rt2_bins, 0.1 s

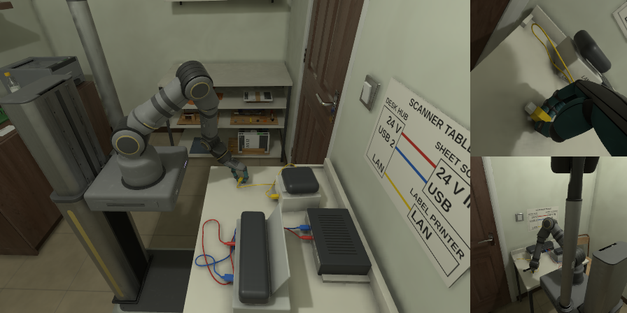R 391 146 793, 8 -3 -100, 93 -35 9, 10, tips 13 29 104, 19 51 105, 5 51 105. Base. Camera 409 -645 1494, -4 81 -59, 100 3 -2

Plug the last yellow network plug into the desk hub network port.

0 128 128 130 128 128 128 255 128 128 128 128 128 128 128 128 128 128 128 128
